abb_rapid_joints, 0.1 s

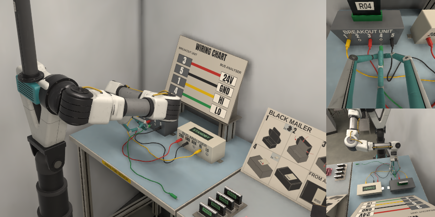R joints 73 11 -100 102 -154 87 39, 554 87 895, 70 -2 -72, -37 -86 -34, 14, tips 0 -6 197, 7 8 199, 20 -11 176. Torso joints 447. Camera -711 -1419 2122, 59 64 -49, 74 -67 1
MoveAbsJ [72.9,11.5,-99.7,101.9,-153.9,87.0,39.1], vmax, fine, tool0;
g_MoveTo 13.6;
Set_thumb [0.0,-6.1,197.2];
Set_index [7.4,7.7,198.5];
Set_middle [19.8,-11.5,176.0];
Set_torso [447.0];

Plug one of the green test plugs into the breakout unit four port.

MoveAbsJ [73.0,11.7,-99.8,101.1,-153.8,85.9,38.7], vmax, fine, tool0;
g_MoveTo 0.2;
Set_thumb [0.0,-0.1,194.3];
Set_index [1.1,-0.2,195.4];
Set_middle [19.4,-11.1,176.7];
